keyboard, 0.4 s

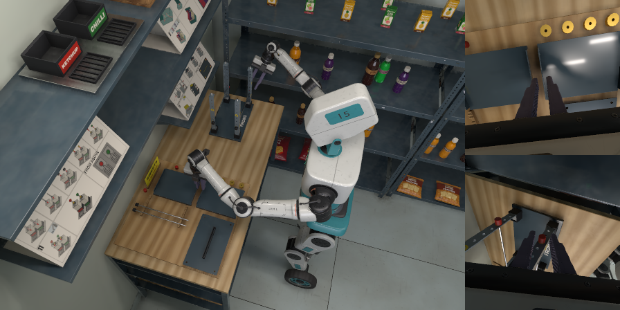R 105 1584 1525, -41 88 -26, 90 34 -27, 32. L -169 1633 891, 0 100 0, 95 0 -31, 18. Base. Camera 1727, -1 83 55, 100 1 0

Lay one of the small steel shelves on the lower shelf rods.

L> f23
